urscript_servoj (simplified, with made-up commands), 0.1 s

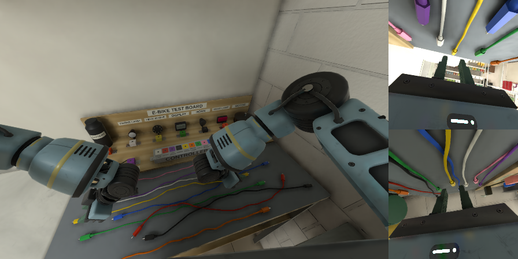R joints 118 7 -137 108 82 -94 -8, 417 -214 40, 23 -75 -62, 96 29 0, 28. L joints 117 32 -137 123 86 -101 11, 308 337 45, -15 76 -63, -98 -20 -1, 28. Torso joints 490. Base. Head -4 40. Camera 135 -6 523, 76 -5 -64, -7 -100 0
right: servoj([2.0635, 0.1147, -2.3889, 1.8829, 1.4260, -1.6476, -0.1425])
right: rq_move(189)
left: servoj([2.0472, 0.5584, -2.3969, 2.1548, 1.5024, -1.7593, 0.1949])
left: rq_move(190)
set_torso([0.490])
set_base([0.000, 0.000, 0.0000])
set_head([-0.0693, 0.6970])

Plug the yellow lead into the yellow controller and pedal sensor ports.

right: servoj([2.0641, 0.1195, -2.3917, 1.8854, 1.4219, -1.6454, -0.1434])
left: servoj([2.0457, 0.5634, -2.4012, 2.1568, 1.4957, -1.7570, 0.1942])
set_head([-0.0710, 0.6948])
